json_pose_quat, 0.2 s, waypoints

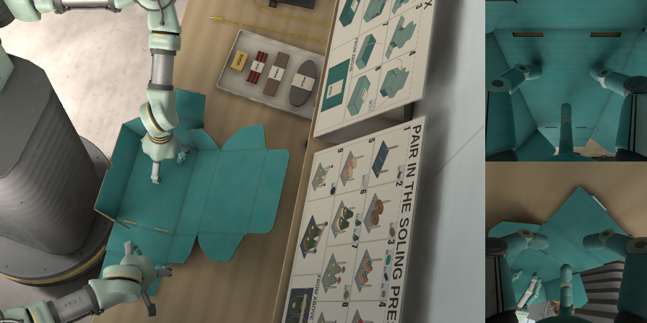R 534 -174 47, -3 34 -94, -97 -25 -7, 49, tips 0 -33 134, 28 16 133, -28 16 133. L 469 100 21, 1 -14 -99, 81 58 -7, 74, tips 0 45 147, 39 -22 146, -39 -23 146. Base. Camera 804 -391 1593, -8 34 -94, 94 33 4
{"right": {"position": [0.534, -0.174, 0.047], "rotation": [0.131, -0.783, 0.597, 0.116], "gripper": 0.049, "thumb": [0.000, -0.033, 0.134], "index": [0.028, 0.016, 0.133], "middle": [-0.028, 0.016, 0.133]}, "left": {"position": [0.469, 0.100, 0.021], "rotation": [0.037, 0.454, 0.888, -0.061], "gripper": 0.074, "thumb": [0.000, 0.045, 0.147], "index": [0.039, -0.022, 0.146], "middle": [-0.039, -0.023, 0.146]}, "base": [0.000, 0.000, 0.000]}

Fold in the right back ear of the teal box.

{"right": {"position": [0.589, -0.137, 0.024], "rotation": [0.093, -0.585, 0.793, 0.141], "thumb": [0.000, -0.032, 0.134]}, "left": {"position": [0.469, 0.101, 0.012], "rotation": [0.041, 0.452, 0.889, -0.067], "gripper": 0.075, "thumb": [0.000, 0.048, 0.147], "index": [0.037, -0.022, 0.148]}}
